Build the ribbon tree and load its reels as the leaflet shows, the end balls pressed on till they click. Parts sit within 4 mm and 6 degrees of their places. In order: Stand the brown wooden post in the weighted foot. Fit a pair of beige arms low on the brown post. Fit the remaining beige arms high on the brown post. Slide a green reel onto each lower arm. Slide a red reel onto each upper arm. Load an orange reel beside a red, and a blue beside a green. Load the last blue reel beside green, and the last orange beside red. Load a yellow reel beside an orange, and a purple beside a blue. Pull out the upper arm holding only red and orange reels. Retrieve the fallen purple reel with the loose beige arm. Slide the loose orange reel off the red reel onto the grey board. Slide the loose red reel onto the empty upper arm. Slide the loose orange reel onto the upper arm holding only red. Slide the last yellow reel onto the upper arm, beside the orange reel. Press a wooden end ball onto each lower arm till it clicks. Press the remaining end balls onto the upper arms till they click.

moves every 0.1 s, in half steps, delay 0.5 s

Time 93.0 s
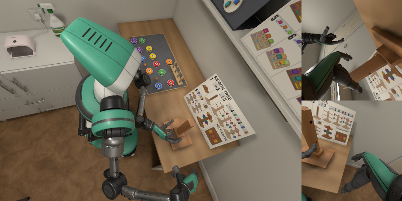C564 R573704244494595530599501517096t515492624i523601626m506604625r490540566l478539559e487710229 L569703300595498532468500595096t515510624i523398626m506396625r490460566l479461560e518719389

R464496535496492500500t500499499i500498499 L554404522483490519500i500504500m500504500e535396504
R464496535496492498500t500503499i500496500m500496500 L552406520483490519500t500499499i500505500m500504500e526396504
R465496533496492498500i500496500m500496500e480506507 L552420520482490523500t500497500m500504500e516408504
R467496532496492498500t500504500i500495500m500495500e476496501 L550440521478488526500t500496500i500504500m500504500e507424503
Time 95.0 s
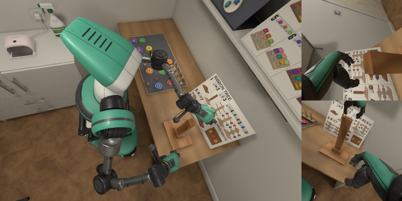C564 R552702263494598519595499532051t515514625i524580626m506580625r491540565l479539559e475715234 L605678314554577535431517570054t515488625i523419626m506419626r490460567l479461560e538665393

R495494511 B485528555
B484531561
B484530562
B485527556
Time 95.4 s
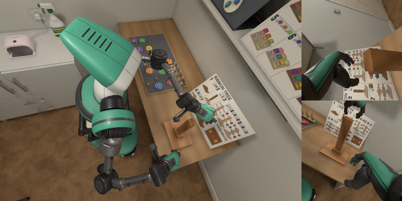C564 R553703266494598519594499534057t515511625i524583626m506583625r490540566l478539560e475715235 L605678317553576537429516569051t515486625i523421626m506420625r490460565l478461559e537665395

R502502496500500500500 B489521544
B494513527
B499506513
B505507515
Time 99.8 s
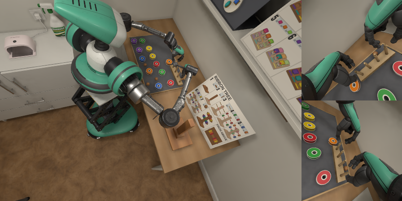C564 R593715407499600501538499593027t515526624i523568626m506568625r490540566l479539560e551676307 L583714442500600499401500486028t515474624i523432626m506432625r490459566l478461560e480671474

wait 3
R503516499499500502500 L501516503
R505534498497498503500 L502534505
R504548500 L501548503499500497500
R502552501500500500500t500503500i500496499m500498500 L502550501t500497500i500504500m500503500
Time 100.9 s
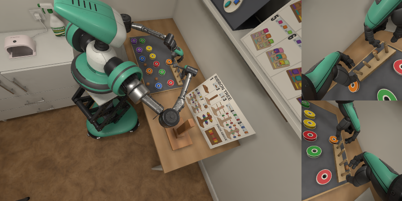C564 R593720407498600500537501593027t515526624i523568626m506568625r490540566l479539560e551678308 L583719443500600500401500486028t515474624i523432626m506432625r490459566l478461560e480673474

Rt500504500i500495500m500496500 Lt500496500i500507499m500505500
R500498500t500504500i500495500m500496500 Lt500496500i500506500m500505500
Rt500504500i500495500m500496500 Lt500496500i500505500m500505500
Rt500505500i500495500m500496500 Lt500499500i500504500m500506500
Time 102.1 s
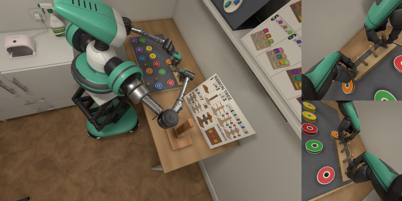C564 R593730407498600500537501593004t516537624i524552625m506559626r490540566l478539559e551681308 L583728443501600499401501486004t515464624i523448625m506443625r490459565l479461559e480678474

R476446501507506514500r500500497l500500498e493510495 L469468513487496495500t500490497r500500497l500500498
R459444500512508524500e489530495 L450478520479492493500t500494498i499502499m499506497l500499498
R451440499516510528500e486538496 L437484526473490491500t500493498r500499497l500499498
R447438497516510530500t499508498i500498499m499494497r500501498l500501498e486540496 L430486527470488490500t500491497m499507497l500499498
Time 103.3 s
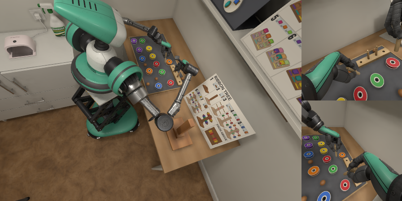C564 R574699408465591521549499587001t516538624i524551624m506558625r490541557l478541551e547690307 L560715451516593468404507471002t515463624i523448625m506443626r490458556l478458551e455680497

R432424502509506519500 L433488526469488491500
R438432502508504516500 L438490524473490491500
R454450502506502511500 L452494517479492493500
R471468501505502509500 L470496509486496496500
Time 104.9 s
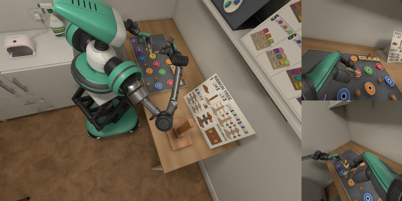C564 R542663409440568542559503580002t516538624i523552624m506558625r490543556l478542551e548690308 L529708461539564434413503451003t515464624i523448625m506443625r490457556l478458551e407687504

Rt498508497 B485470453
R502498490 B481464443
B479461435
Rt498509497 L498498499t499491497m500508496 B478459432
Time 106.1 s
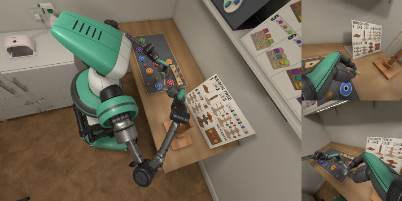C564 R550663337459568561584503554002t515538624i523552625m506558625r490543556l478542551e522690244 L557708390513565425401503486002t515463624i524449625m506443625r490457556l478458551e455687476

hold
hold
hold
hold
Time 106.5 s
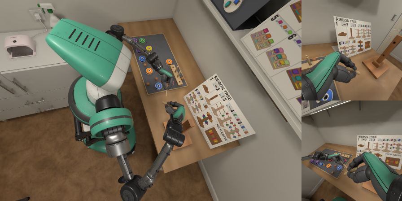C564 R548663320464568564588502547002t515538624i523552625m506558625r490543556l478542551e511690227 L559708372506565424400503494002t515463624i524449625m506443625r490457556l478458551e468687465

hold
hold
hold
hold
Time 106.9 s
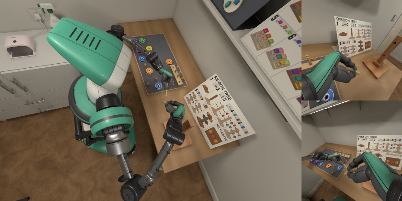C564 R548663321464568564588503547002t515538624i523552625m506558625r490543556l478542551e510690227 L559708373506564424400503494002t515463624i524449625m506443625r490457556l478458551e468687465

R505508483504502502500 L502500490496498500500
R515516463508504506500 L507502479491496501500
R525528439513506510500 L512504466484494502500
R533538421517508511500 L517504455480490502500
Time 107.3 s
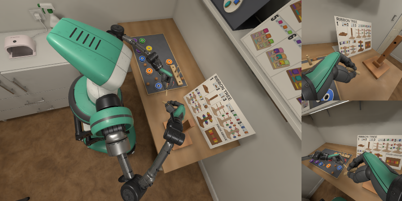C564 R548663321464568564588503547002t515538624i523552625m506558625r490543556l478542551e510690227 L559708374506564424400503494002t515463624i524449625m506443625r490457556l478458551e468687465

R536544409518508514500 L518506447475488503500
R537546405518508514500 L518506442473488502500
R538546403518508514500 L518506440473488502500
R538546403520510515500 L520506441475488503500
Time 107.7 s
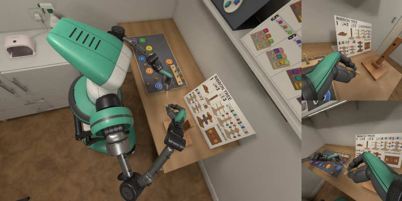C564 R550665316464564567589503545002t515538624i523552625m506558625r490543556l478542551e509696229 L560708370508561421400502492002t515463624i524449625m506443625r490457556l478458551e469689464

R541548407520510515500 L519508443475488503500
R545554413520510515500 L518506442473488502500
R552566433522510516500 L518506440473486502500e505570431
R559580457525512517500 L518506440473486502500
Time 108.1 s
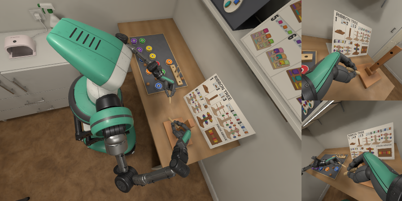C564 R557673299463552577591506540002t515538624i523552625m506558625r490543556l478542551e501712236 L564709360513547413401498485002t515463624i524449625m506443625r490457556l478458551e474698458

R561586489524512516500 L518506440473488502500
R561588515522512516500 L518508440473488502500
R559584531520510515500 L518506447475488503500
R553574535517510511500 L514506452480490502500
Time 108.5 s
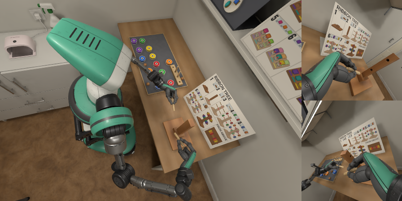C564 R568685278464532588593511534002t515538624i523552625m506558625r490543556l478542551e497718240 L569710346520528406403492477002t515463624i524449625m506443625r490457556l478458551e478713446

R540554528511508509500 L511504463484492502500
R525536519508506506500 L506502476488494502500
R511518509 L502500490
hold
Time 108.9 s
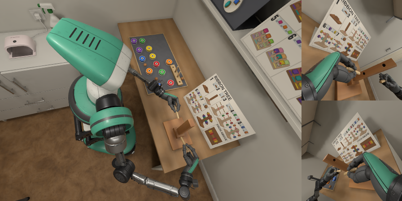C564 R581703277469512594594518529002t515538624i523552625m506558625r490543556l478542551e497723245 L574711333528509405406485470002t515463624i524449625m506443625r490457556l478458551e478727429

hold
hold
Rt498510497m500491496
hold
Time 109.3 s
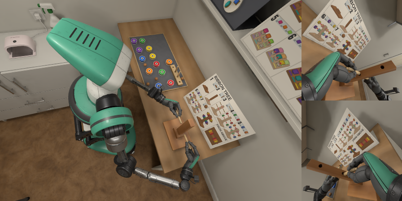C564 R588714282472501596594521527002t515538624i523552625m506558625r490543556l478542551e499727251 L576712326533499406407480468002t515463624i524449625m506443625r490457556l478458551e476734415

hold
hold
hold
hold
hold
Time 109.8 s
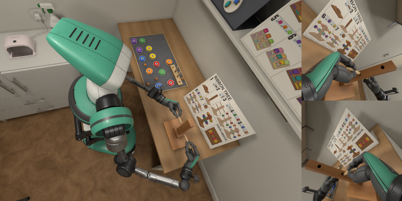C564 R588714282473502596594521526002t515538624i523552625m506558625r490543556l478542551e499727252 L577712326533499406407480468002t515463624i524449625m506443625r490457556l478458551e475734414

R501498498
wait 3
R499500502502500501500 L501500498
R498498506504500502500 L500502494
R498498510504500502500 L502502490502500501500
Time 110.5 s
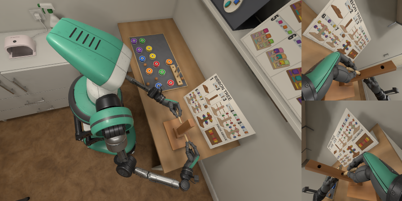C564 R589714282473502596594521526002t515538624i523552625m506558625r490543556l478542551e499727251 L576712326533499406407480468002t515463624i524449625m506443625r490457556l478458551e475734414

R497498512504500502500 L502504490
R498498510504500502500 L503502493502500501500e509496499
R499498508 L502502494
R500498506502500501500 L502502494502500501500
R498500506 L500502494
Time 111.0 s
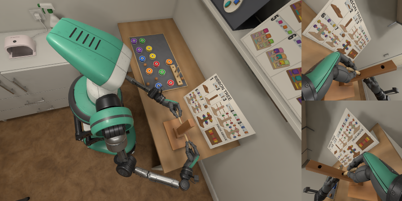C564 R588713283473500596594521527002t515538624i523552625m506558625r490543556l478542551e499727252 L577712325533500406407480468002t515463624i524449625m506443625r490457556l478458551e475734413

R498498506e495500496 L500498496
R498498504 L500498496
R498500506 L502498494
R497500507 L503498493t498490497i499501500m500509496
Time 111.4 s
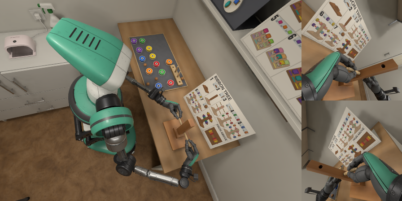C564 R588713285473498596594521527002t515538624i523552625m506558625r490543556l478542551e499728253 L577713323533501406408480467002t515463624i524449625m506443625r490457556l478458551e477734413

R496500509 L501500492
R496498509 L502500490t498492497m500508496
R497498512 L502500490t498494498m500506497
R497500512 L502500490
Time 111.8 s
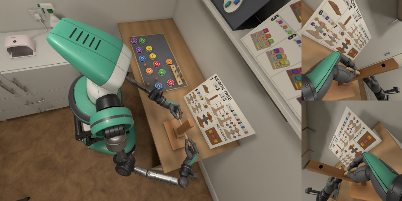C564 R588713286473497596594521527002t515538624i523552625m506558625r490543556l478542551e498728253 L578713322533501406408480467002t515463624i524449625m506443625r490457556l478458551e477734412

R498500510 L504500491i500501500
R496498509 L504498491m499507497
R497498507 L501498492
hold
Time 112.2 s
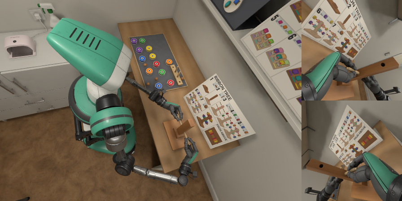C564 R587713288473498596594521527002t515538624i523552625m506558625r490543556l478542551e497729253 L578713320533501406408480467002t515463624i524449625m506443625r490457556l478458551e478734410

Lt500492497i499501499m500508496
Lt500491497
Lt501490497i499502499m500509496
hold
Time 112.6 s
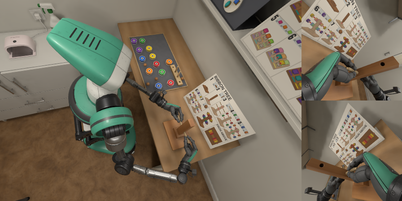C564 R587713290473497596594521527002t515538624i523552625m506558625r490543556l478542551e496730254 L579713318533501406408480467002t514463624i524449625m506443626r490457556l478458551e479734408

Lm500508496
hold
hold
R499500502500498500500 L501500498
R497500501500496500500 L503500499500498500500
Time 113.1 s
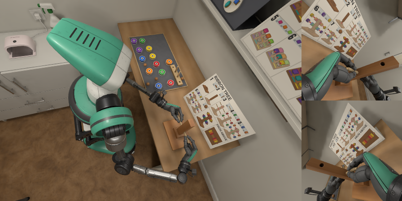C564 R587713290473497596594521527002t515538624i523552625m506558625r490543556l478542551e496730254 L579713318533501406408480467002t514463624i523449625m506443625r490457556l478458551e479734407

R497500501502494501500
R499500502502494501500t498508497m500494497 Lt500492497i500501499m499506497
Rt499503499m500498499 L501500498499500497500t500497499i500501500m500502499
R499500502499498502500t500499500i500501500m500501500 Lt500501500i500499500m500499500
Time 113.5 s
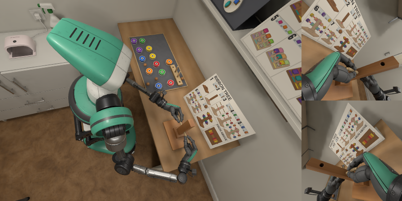C564 R587713290473497596594521527002t515538624i523552625m506558625r490543556l478542551e496730254 L579713318533501406408480467002t515463624i523449625m507443625r490457556l478458551e479734407

R497500501499500502500t500499500i500502500m500501500 L501500498501500498500t500501500i500498500m500499500
Rt500498500i500503500m500501500 Lt500502500i500497500m500498500
R500500500t500498500i500503500m500502500 Lt500502500i500497500m500498500
Rt500494500i500508500m500506500r500499501l500499501 Lt500506500i500493500m500495500r500501501l500501501
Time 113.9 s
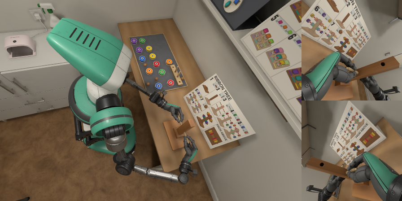C564 R586713290469497595593521531002t515538624i523552625m506558625r490543556l478542551e498729254 L579713318534501406408481467002t515463624i523449625m507443625r490457556l478458551e479734407

R501500498t500492500i500511501m500508500r501497503 L498498504t500508500i500488500m500493500r500501502l500500503
R501500492m500505500r500498506l501498505 L497498507t500505500r500502506l500501504
R507498477m500501500l501499503 L493500517r500501504l501503504
R512498462i500502500r500500503l501499506 L490500528l501502505
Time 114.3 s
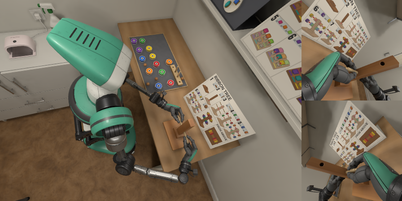C564 R586713290469497595592522531006t515536624i523554624m506560625r490543556l478542551e498729254 L579713317534501406407482467007t515466624i523447625m507441625r490457556l478458551e479734406

R514500441r500500502 L487500547i500499500r500500502
R508498428496498498500t500497500i500503500m500501500r500500502l500499504 L484498560t501502500i500497500m499498500e482494560
R472490436490496494500r500500502 L482498568502500501500r500500502l500500502e483486571
R433480459483494489500t500498500r500500502 L485496572508502501500r500500502e488474580
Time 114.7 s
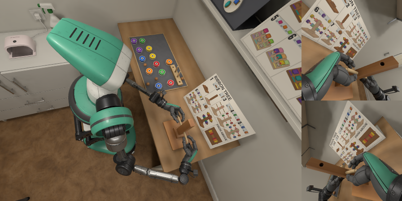C564 R586714289469497595592522531023t515528624i523565625m506568625r490540560l478540554e498729253 L579713319534501406408482467023t514472624i523435625m507434625r490459560l478459554e478734407

R409478495478492484500m500501500r500500502 L490494580516504502500t500501500r500500502e500456593
R405478530475492483500 L496494587523506503500r500500502l501500500e509438603
R423484565473492482500 L500494589527506503500e509426603
R443488591475490483500 L502492590529506503500r500500501
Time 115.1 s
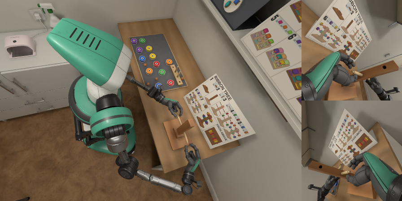C564 R588713276468499595592522531026t515526624i523567625m506567625r490540564l478539559e502725249 L576713329534501406408482466026t515473624i523433625m506432625r490459563l478461559e475734416

R457492603476490484500 L504492590529506503500
R464494606478492484500 L502492590529508503500
R466494607480492485500 L502492590531508504500
R468494608478492484500 L503492588530506506500
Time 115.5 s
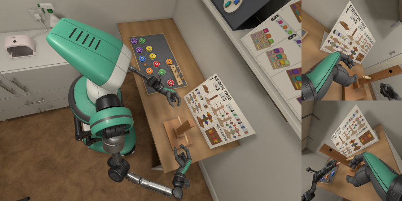C564 R570710276465519592593517532028t515525624i523568625m506568625r490540566l478539560e490725246 L574712347532515406407484466028t515475624i523432625m506431625r490459565l479461560e474725435

R474494608478494484500 L503492588528506505500
R482492612478494484500 L501492587529506503500
R494490612478492484500 L501492587529506503500e480444526
R508490612478492484500 L503492588528506505500
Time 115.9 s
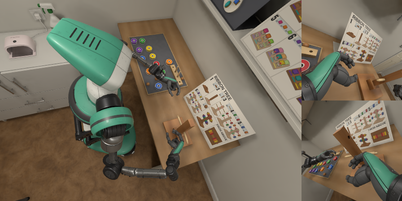C564 R560709298463539584593511536028t515525624i523568625m506569625r490540566l478539560e482728249 L574711367527535410406489468028t515475624i523432625m506431625r490459566l479461560e473708454

R521490611478494484500e614472497 L503492588530508506500
R533490609478496484500e626472520 L503494588531508504500
R541488606478496484500e629472545 L503494588529506503500
R541488606478494484500e621476568 L501494585529506503500
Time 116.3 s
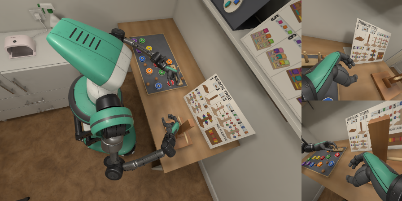C564 R555708322463556574591507540028t515525624i523568625m506569625r490540566l478539560e484727248 L574710386522555419405493469028t515475624i523432625m506431625r490459566l479461560e469693463

R541488606479494483500e608478588 L501492585529506503500
R542488606479496483500 L501494585528506505500
R542488606478496484500 L503492588528506505500
R541490606478494484500 L503494588529506503500
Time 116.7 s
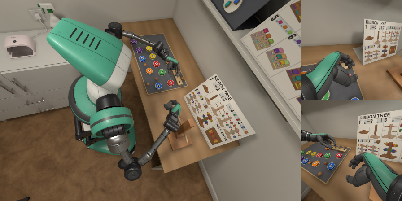C564 R560707345466572561589504544028t515525624i523568625m506569625r490540566l478539560e508722248 L574710406516572433404496473028t515475624i523432625m506431625r490459566l479461560e465684466

R540490608479494483500 L501494585531506504500
R540490608479494483500 L501494585531506504500
R541490606478494484500 L501494585529506503500
R541490606478494484500 L501494585529506503500
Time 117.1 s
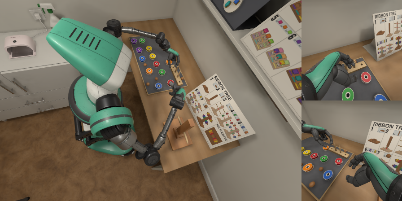C564 R569706367473584547587501549028t515525624i523568625m506569625r490540566l478539560e532716266 L574709425511585449403498476028t515475624i523432625m506431625r490459566l479461560e463680467

R540494608479494483500 L502494583529506503500
R539502605477494482500 L500496582529506503500
R533522594475492481500 L501496576527504503500
R524540577478492480500e492442572 L501496565523504503500e506488500
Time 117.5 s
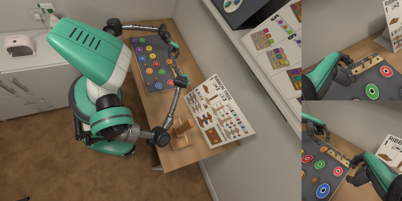C564 R578704389481593530585500553028t515525624i523568625m506569625r490540566l478539560e545707290 L574708445506595468402499481028t515475624i523432625m506431625r490459566l479461560e464678468

R516544546483496484500e496458535 L500496546516502502500
R508536516491498490500e502478512 L501496529513502501500
R504520502e503494499 L499498513
R501506498499500497500e502498496 L499498502
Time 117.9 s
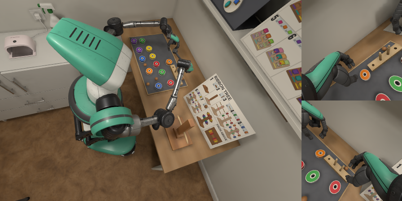C564 R587705411490599513581501558028t515525624i523568625m506569625r490540566l478539560e548693313 L574707465502599489401500485028t515475624i523432625m506431625r490459566l479461560e466676468

hold
hold
hold
hold
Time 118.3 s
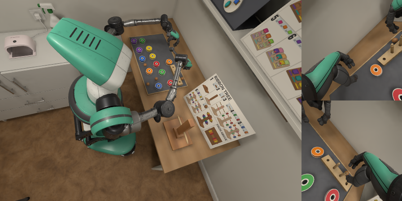C564 R590714419499600501579500561028t515525624i523568625m506569625r490540566l478539560e547684324 L574707474500600500401500487028t515475624i523432625m506431625r490459566l479461560e467675467

hold
hold
R500512500e502498496
R501526498499498502500e505496493
R501536498e503504493
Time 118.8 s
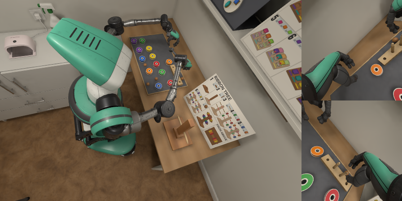C564 R590714419500600501579500561028t515525624i523568625m506569625r490540566l478539560e547684323 L574707474500600500401500487028t515475624i523432625m506431625r490459566l479461560e467675467

R500540500
R498544499
R498544499t500503500i500497500m500498500
R500536500t500505500i500495500m500495500
R500526500t500505500i500495500
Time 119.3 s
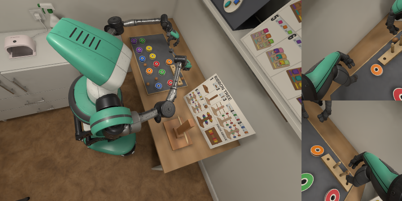C564 R590717419499600501579500562028t515525624i523568625m506569625r490540566l478539560e547683323 L574707474500600500401500487028t515475624i523432625m506431625r490459566l479461560e467674467

R498514499t500504500i500495500m500495500
Rt500504500i500495500m500495500
R500498500t500504500i500495500m500495500
Rt500504500i500495500m500495500
